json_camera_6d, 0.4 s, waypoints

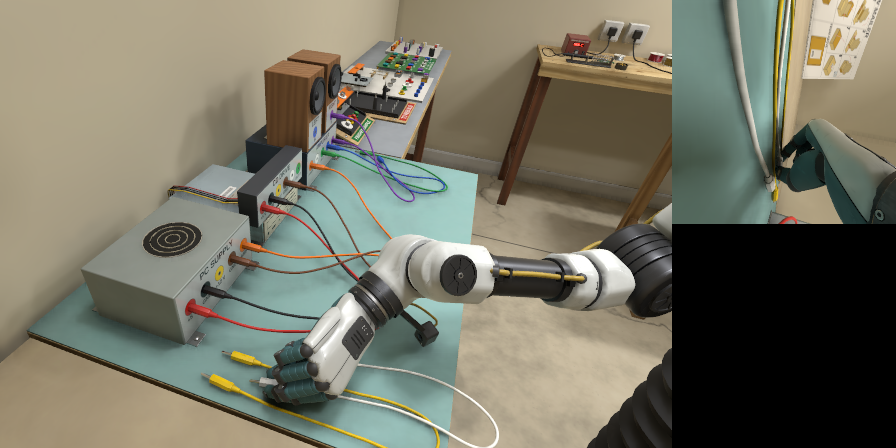R -73 193 500, -86 39 33, -9 52 -85, 0, tips 13 37 124, 16 57 126, 6 43 71, -10 40 62, -21 40 56. Base. Camera 464, 6 -81 -59
{"arm": {"position": [-0.073, 0.193, 0.500], "rotation": [0.498, 0.763, 0.412, -0.092, 0.518, -0.850], "gripper": 0.000, "thumb": [0.013, 0.037, 0.124], "index": [0.016, 0.057, 0.126], "middle": [0.006, 0.043, 0.071], "ring": [-0.010, 0.040, 0.062], "little": [-0.021, 0.040, 0.056]}, "base": [0.000, 0.000, 0.000]}

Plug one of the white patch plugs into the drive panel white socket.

{"arm": {"position": [-0.073, 0.189, 0.498], "rotation": [0.500, 0.761, 0.413, -0.091, 0.520, -0.849], "gripper": 0.000, "thumb": [0.016, 0.054, 0.118], "index": [0.019, 0.040, 0.120], "middle": [0.006, 0.043, 0.065], "ring": [-0.010, 0.041, 0.057], "little": [-0.021, 0.041, 0.052]}, "base": [0.000, 0.000, 0.000]}
